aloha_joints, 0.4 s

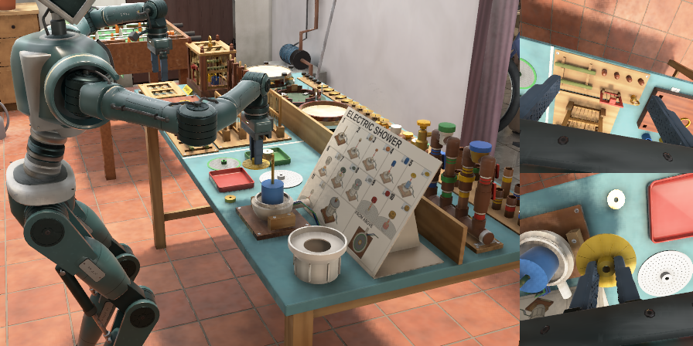R joints 81 52 -80 98 -95 93 -133, 478 -260 137, 0 0 -100, 3 100 0, 21. L joints 110 71 -92 122 -76 101 -128, 360 294 253, 0 0 -100, 0 100 0, 110. Torso joints 385. Base. Camera -124 -1718 791, 35 84 -41, 92 -39 0
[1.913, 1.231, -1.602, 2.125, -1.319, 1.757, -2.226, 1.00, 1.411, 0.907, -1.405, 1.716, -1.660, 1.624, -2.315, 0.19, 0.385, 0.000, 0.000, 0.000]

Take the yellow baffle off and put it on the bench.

[1.915, 1.232, -1.601, 2.124, -1.316, 1.759, -2.226, 1.00, 1.257, 0.808, -1.483, 1.631, -1.794, 1.441, -2.287, 0.00, 0.384, 0.000, 0.000, 0.000]
